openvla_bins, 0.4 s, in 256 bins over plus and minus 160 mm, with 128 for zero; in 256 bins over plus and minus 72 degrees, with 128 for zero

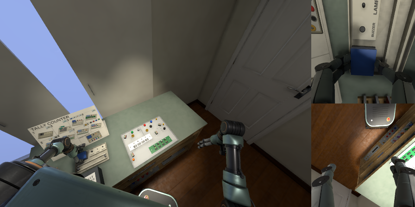R 347 275 639, 0 70 72, -97 -17 16, 126, tips 0 -75 146, 12 74 147, -12 74 147. L -570 402 791, -1 69 72, 48 64 -60, 49, tips 0 33 145, 12 -33 146, -12 -33 146. Base. Head 14 46. Camera 1664, 0 -69 -72

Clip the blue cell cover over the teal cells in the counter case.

129 128 128 128 128 128 255 128 128 128 128 128 128 128 128 128 129 131 131 128 128 128 71 128 128 128 128 128 128 128 128 128 128 128 128 128 128
